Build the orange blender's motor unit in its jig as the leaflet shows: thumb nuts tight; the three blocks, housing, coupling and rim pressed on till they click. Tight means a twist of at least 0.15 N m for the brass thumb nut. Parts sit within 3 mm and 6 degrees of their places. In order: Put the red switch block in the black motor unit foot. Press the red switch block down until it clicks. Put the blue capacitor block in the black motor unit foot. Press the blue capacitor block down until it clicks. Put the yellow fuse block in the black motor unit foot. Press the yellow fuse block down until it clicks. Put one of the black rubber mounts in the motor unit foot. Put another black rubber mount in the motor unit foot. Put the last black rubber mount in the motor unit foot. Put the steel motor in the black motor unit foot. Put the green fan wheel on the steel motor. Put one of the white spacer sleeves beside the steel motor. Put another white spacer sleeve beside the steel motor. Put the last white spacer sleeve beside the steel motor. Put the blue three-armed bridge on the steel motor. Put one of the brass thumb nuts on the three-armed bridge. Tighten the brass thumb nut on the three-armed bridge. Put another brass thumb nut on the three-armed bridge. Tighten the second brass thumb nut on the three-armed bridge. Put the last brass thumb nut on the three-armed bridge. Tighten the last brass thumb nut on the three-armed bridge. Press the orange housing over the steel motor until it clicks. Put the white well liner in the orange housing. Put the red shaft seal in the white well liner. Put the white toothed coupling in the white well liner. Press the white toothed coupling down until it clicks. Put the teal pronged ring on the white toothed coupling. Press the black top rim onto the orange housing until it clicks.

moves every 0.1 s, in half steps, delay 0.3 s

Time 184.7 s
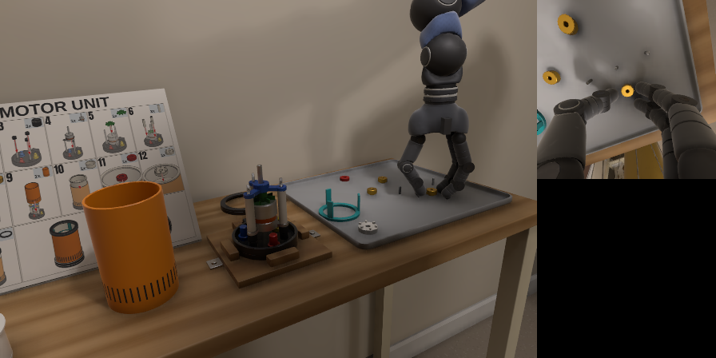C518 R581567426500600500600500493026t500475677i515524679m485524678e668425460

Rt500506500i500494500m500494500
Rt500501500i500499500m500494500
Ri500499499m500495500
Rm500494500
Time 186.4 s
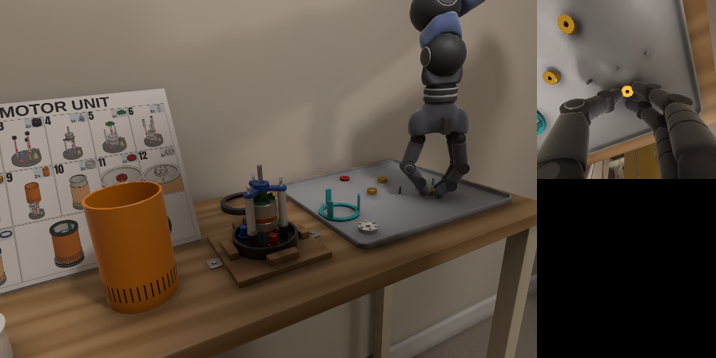C518 R581567426500600500600500493008t500482677i515518679m485508676e668425460

R441456462e431490527
R424462452
R415464451
R416466449
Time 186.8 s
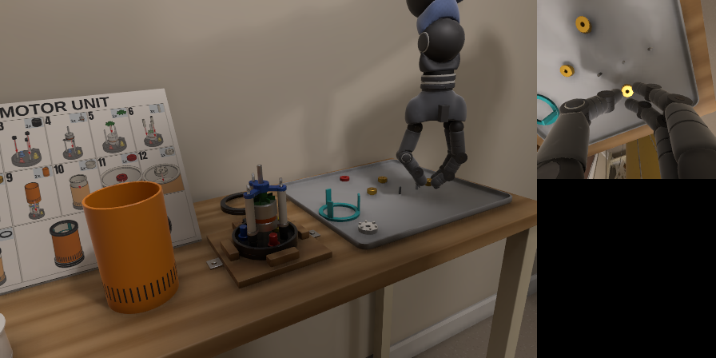C518 R577559424499600500600501492008t500483677i515518679m485508677e666423461

R417464447500502500500e384490525
R420464447
R417464448
R417464448
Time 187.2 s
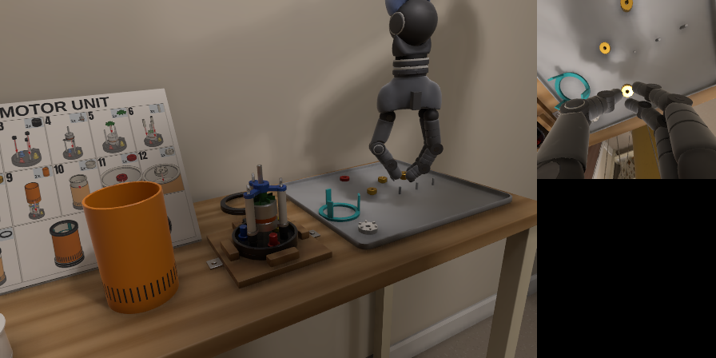C518 R559551414500600500600500492008t500483677i515518679m485508677e641423469

R417464448500502500500e386484501
R416466449e386478497
R416466449e388472491
R417464448e381450483
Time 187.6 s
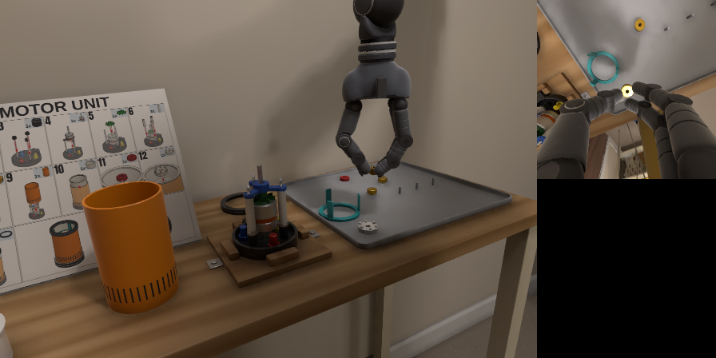C518 R541544402500600500600500491008t500483677i515518679m485508677e613420472

R419462449e384446476
R419464449500502500500e398464473
R419466449
R419466449e413478467
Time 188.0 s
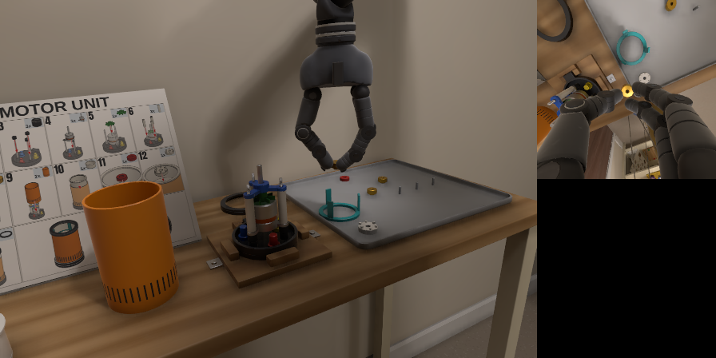C518 R523537391500600500600500491008t500483677i515518679m485508677e584412469

R419464449e409444459
R419466451e412440454
R428484456e429476461
R445510463499502502500
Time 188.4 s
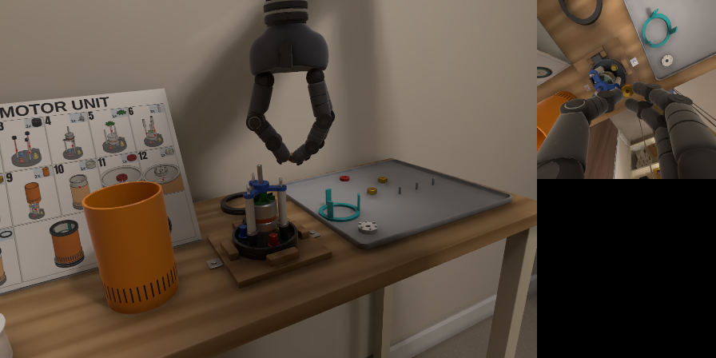C518 R504529380500600500599500490008t500483677i515518679m485508677e560405462

R470524481
R492528494
R501518498
R502504497
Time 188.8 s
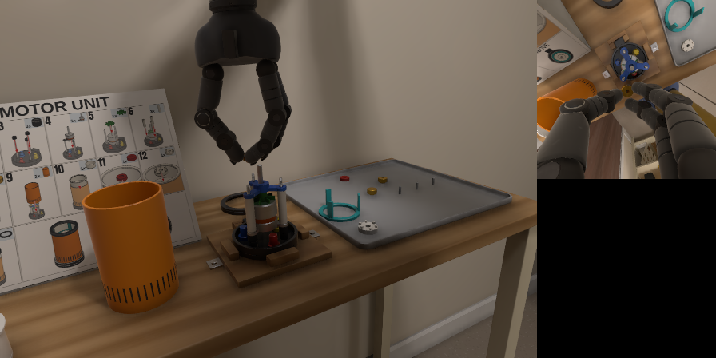C518 R489527371500600500599500489008t500483677i515518679m485508677e542398453

hold
hold
hold
hold
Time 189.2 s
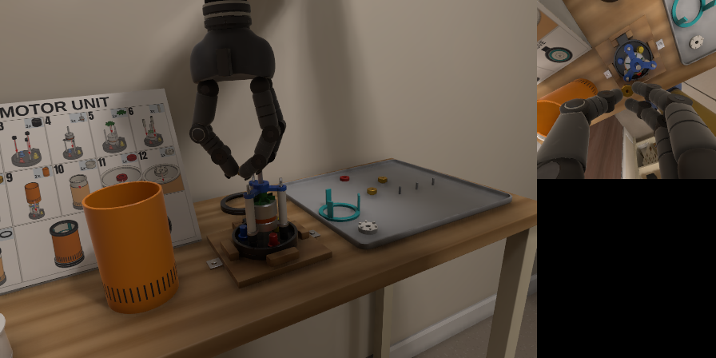C518 R488531371500600500599500489008t500483677i515518679m485508677e541402453

hold
hold
hold
R502498497
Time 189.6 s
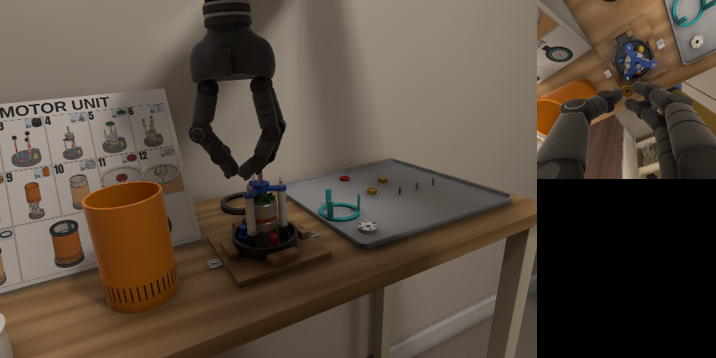C518 R488531370500600500599500489008t500483677i515518679m485508677e541402453

R502498497501500498500
hold
hold
R500498497
R498500499
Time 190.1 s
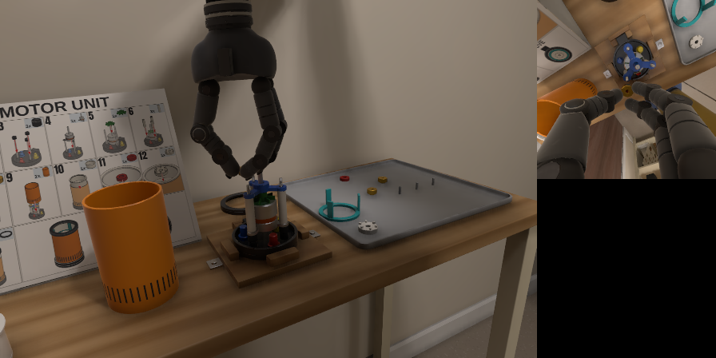C518 R488531370500600500599500489008t500483677i515518679m485508677e541402453

R499508504
R501514513
R500516510
R500516503
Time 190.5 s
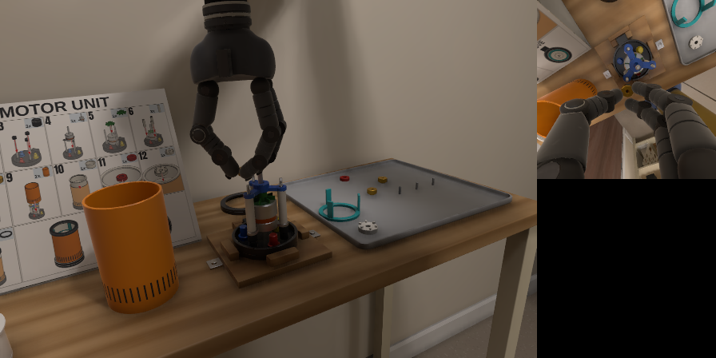C518 R488531371500600500599500489008t500483677i515518679m485508677e541402452

R500514497
R500512497502500501500
hold
R501500496
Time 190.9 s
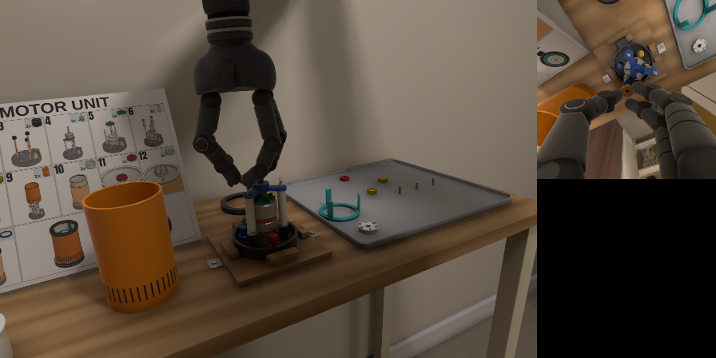C518 R488536373500600500599500489008t500483677i515518679m485508677e542405453

hold
hold
R500504497
R500510497
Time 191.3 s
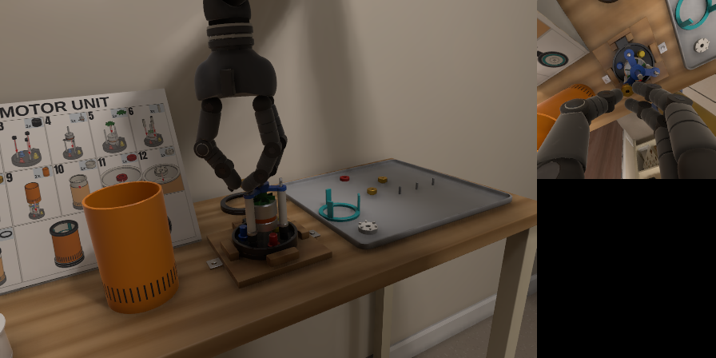C518 R488537373500600500599500489008t500483677i515518679m485508677e542406453

hold
hold
R501500496
hold
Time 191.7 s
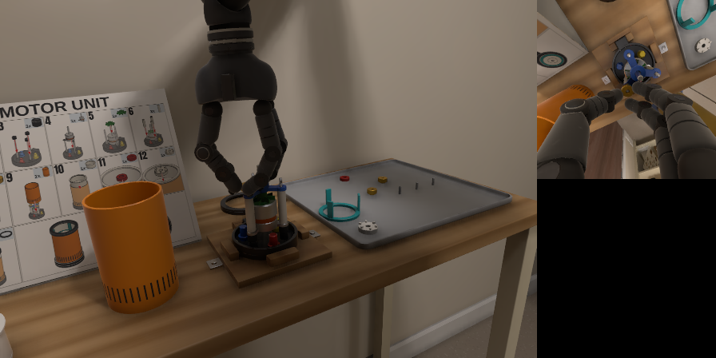C518 R488538373500600500599500489008t500483677i515518679m485508677e542407453

R501500496500502500500t500507497i500490496m500498499
R498500496500512500500t500517493i500482493m500490496
R498500496500526500500t500528486i500473488m500482491e505502504
R497498498500554500500t500531483i500470486m500481490
R497498498500582500500i500469486m500487493
R497500500500594500500i500468485
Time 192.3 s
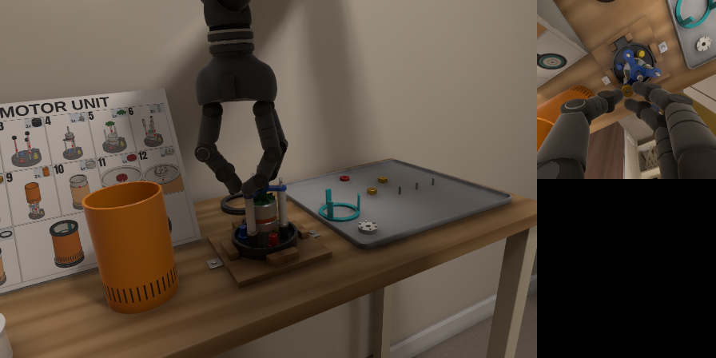C518 R488539373500600500599500485005t500484676i515518678m485505675e542408453

R497500500502596501500t500529484e510522507
R497500500502596501500
R497500500500596500500e514520508
R499498502500594500500e513512507
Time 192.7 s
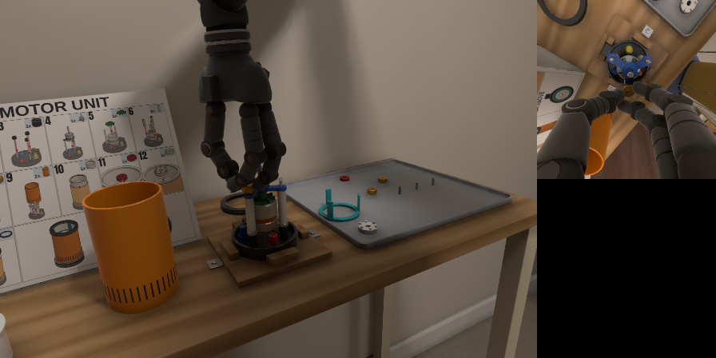C518 R487538374500600500577500436000t500486675i515518678m485495671e543411454

R499498502502588501500
R500500500502572501500t500518491i500480492m500495497
R500500497500544500500t500503499i500496499m500499500
R498498496500518500500t500499500i500501500m500501500
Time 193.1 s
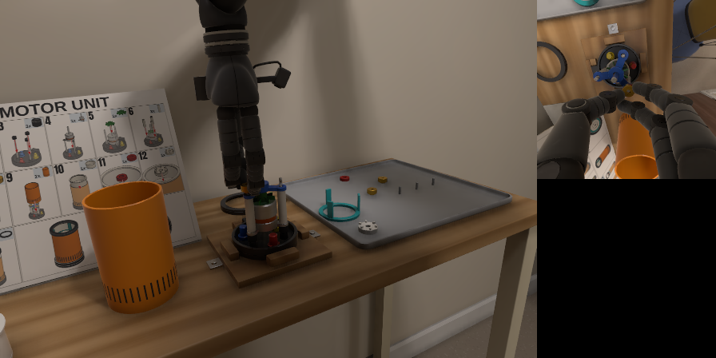C518 R486538375500600500515500401000t500486676i515518678m485495671e545414455

Rt500498500i500503500m500503500
R499500494500498500500t500498499i500504500m500504500
R499500494500486500500t500497499i500505500m500510502e486456492
R499498494500466500500t500496500i500501500m500516505
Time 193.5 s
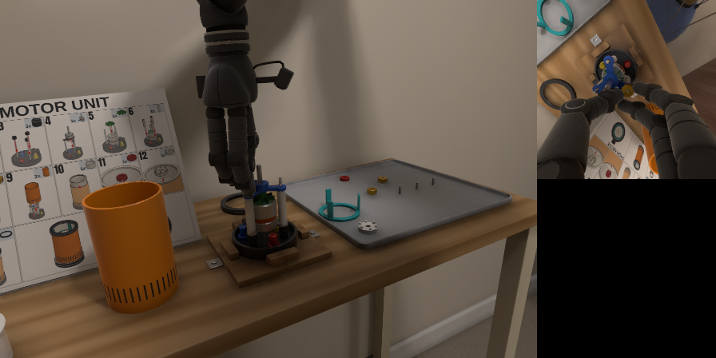C518 R486538376500600500479500402002t500483676i515519679m485496671e546416456

R499496492500436500500t500496500i500498499m500517505
R504500491500414500500t500499500m500513504
R502494494499406502500t500501501m500508503e495478494
R503496492500406500500i500499500m500505502
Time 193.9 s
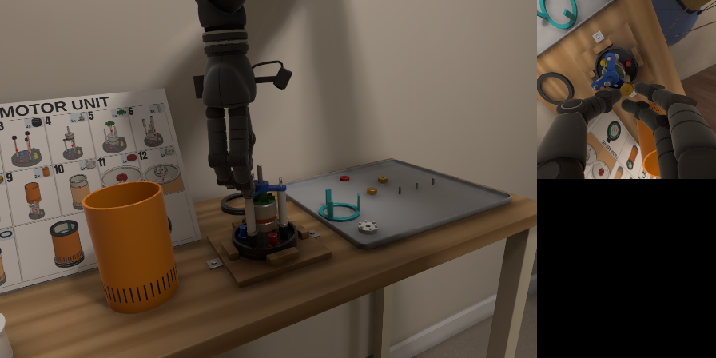C518 R486538375500600500492500400012t500479676i515523679m485505673e543409454

R503498492500406500500
R501496491500406500500e495482496
R505498494498410499500i500499500e497478498
R506498495498416499500
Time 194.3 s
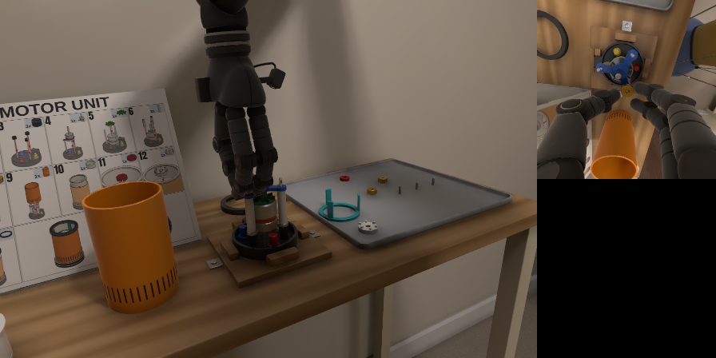C518 R487539374500600500558500418019t500479677i515521678m485518678e541406453

R505498496500438500500
R502498497500468500500
R500496497500488500500
hold
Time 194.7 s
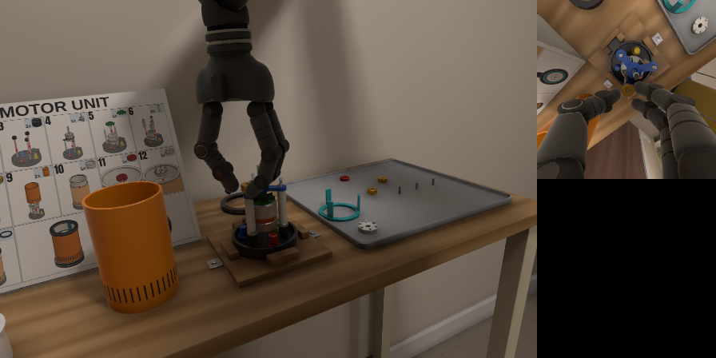C518 R487539373500600500597500474019t500479677i515521678m485519678e539401452

hold
R502500497
Rt500505500m500496500
Rt500508497i500494498m500494498
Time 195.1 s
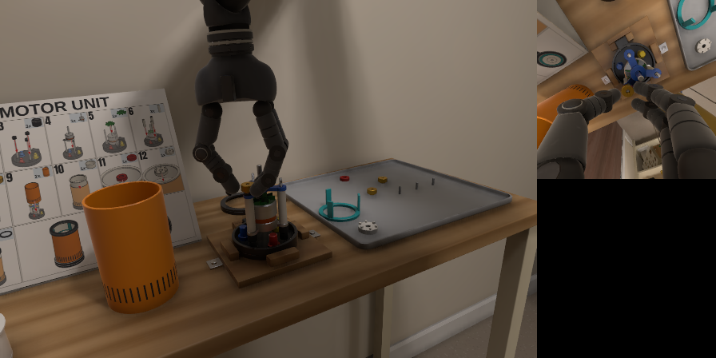C518 R488539373500600500599500489019t500479677i515520678m485519678e539400451

Rt500519492i500485495m500485495
Rt500522489i500482493m500484493
R501498498500502500500t500519491i500484494m500489495
R501496498500512500500t500518491i500481493m500494497
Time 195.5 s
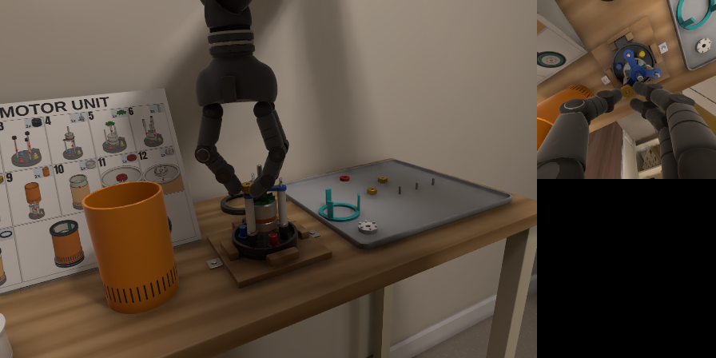C518 R488539373500600500599500489012t500482676i515519678m485515677e539401451

R500496497502526501500t500519491i500479492m500497499
R497498498502556501500t500516493i500481493m500500501e506512505
R497498498500582500500t500510496i500485495m500505503
R496498499500592500500t500505499i500489497m500508504
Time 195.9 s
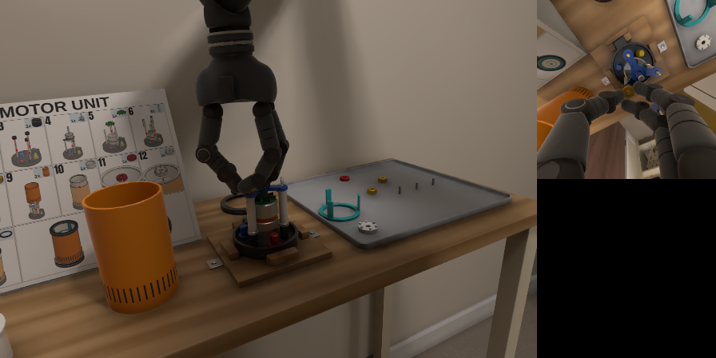C518 R488539373500600500598500482002t500486675i515519678m485502671e539401452

R496498499502594501500t500506498e511520508
R497498500502594501500t500509496i500489496m500503501
R497498500500594500500
R497498500500592500500
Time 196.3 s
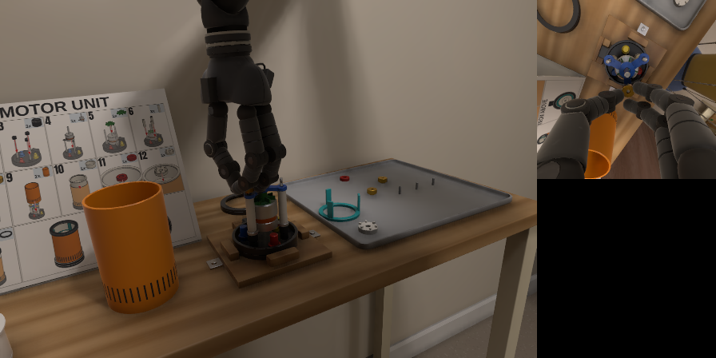C518 R487539374500600500576500435005t500485676i515519678m485505674e541405453

R500498500502588501500m500499500
R498498499502572501500t500506498i500494498
R500498497500542500500t500501500i500499500m500501500
R498498496500512500500t500499500i500501500m500502500e498494499
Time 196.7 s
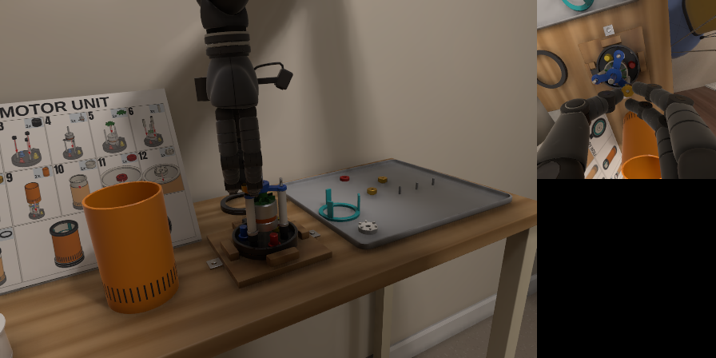C518 R486539375500600500506500400007t500484676i515518678m485508675e543410454

R497498493500490500500t500498499i500503500m500503500
R499498492500466500500t500498499i500503500m500504500
R502498494500436500500m500503500
R502496494500414500500i500499500e495480496
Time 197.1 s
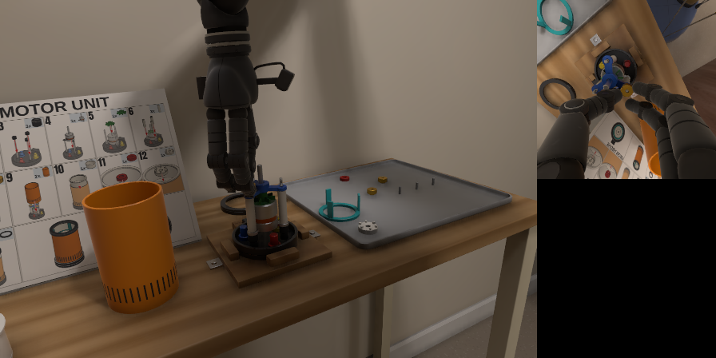C518 R486539375500600500482500402010t500481677i515519678m485509675e544411455

R501498491500406500500t500501500
R501498491500406500500t500499500m500503501
R503498492498406499500m500505502e497478498
R505496494498406499500m500505502
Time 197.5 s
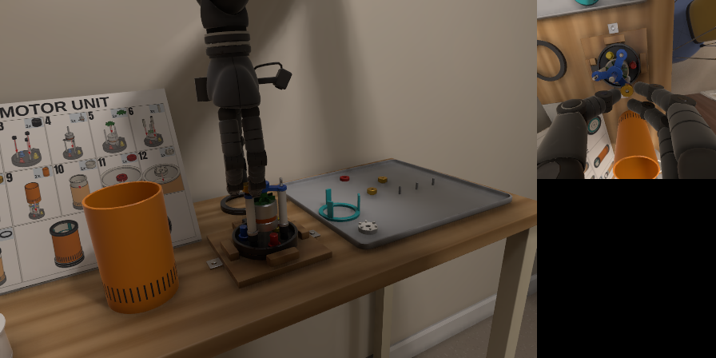C518 R486539374500600500533500406014t500480676i515521678m485512675e543408454

R506496495500410500500
R506498495500416500500i500500501m500503501
R502498497500438500500t500504500i500501500m500498501e500486500
R502498497500468500500i500500499
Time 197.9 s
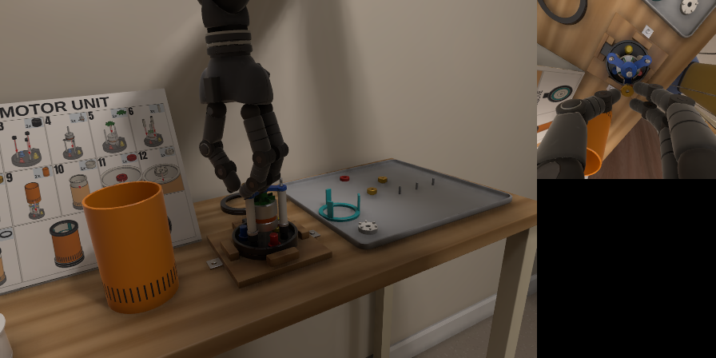C518 R487539373500600500588500452017t500479676i515520678m485517677e540403452

R500498497500496500500i500500499
R500498497500516500500t500502499i500495499m500498499
R498496499500544500500t500512495i500488497m500492496
R497498498502574501500t500520491i500482494m500486494e508514506
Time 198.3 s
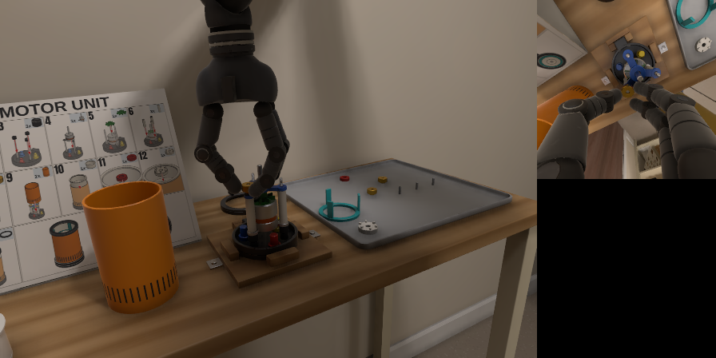C518 R488539373500600500599500488014t500482676i515520678m485516678e539401451

R496498499502590501500t500521490i500481493m500486494
R496496499500594500500t500521489i500480491m500489495
R496498499500594500500t500522489i500477491m500493497e515522511
R498498499501594498500t500520490i500477491m500497499
